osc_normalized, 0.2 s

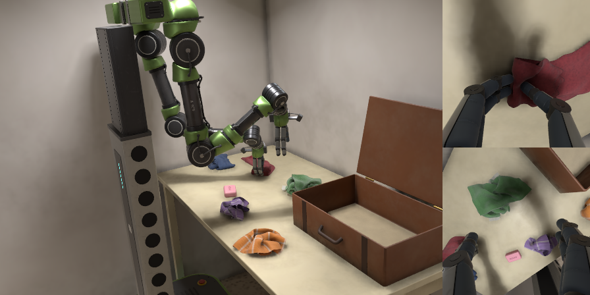R 436 -257 252, 7 0 -100, -67 -74 -5, 126, tips 0 -75 146, 12 74 147, -12 74 147. L 496 69 21, 7 7 -99, 71 70 10, 13, tips 0 16 146, 12 -13 147, -12 -15 147. Base. Camera -458 -1692 815, 38 87 -31, 90 -42 -9

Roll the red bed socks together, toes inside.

[0.000, 0.000, 0.000, 0.000, 0.000, 0.000, -1.00, 0.000, 0.000, 0.000, 0.000, 0.000, 0.000, 0.000, 0.000, 0.000, 0.004, 0.007, -0.002, -0.016, 0.012, 0.004, 0.95, 0.000, -0.016, 0.001, 0.000, 0.016, 0.001, 0.000, 0.017, 0.001, 0.000, 0.000, 0.000]
